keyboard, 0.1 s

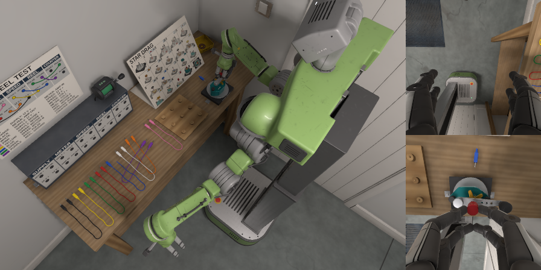R 161 1162 966, 0 100 0, 57 0 82, 16, tips 18 -17 146, 18 16 146, -18 6 143, -18 -6 143. L -94 1157 165, 0 100 1, -79 -1 62, 126, tips 18 74 147, 18 -74 147, -18 -74 147, -18 74 147. Base. Camera 1309, 4 88 47, 100 -4 0

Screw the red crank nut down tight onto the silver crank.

R> x15
